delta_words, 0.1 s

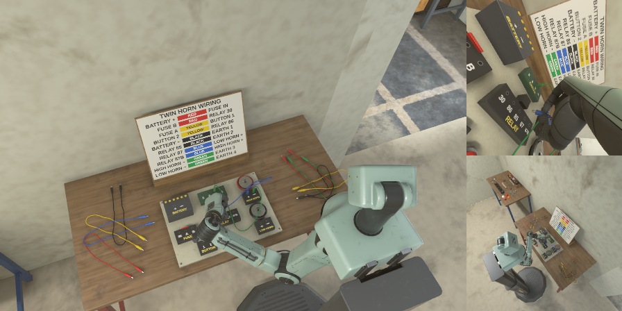R 7 1473 714, 53 81 27, -36 -8 93, 0, tips 23 43 128, 25 65 131, 9 54 76, -14 52 68. Base. Camera 1574, 2 83 56, 100 -3 0

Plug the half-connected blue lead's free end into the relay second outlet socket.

R right 3 down 18 tipaway 0 open 1t501509496i502491495m500500501r500500500 B500500500
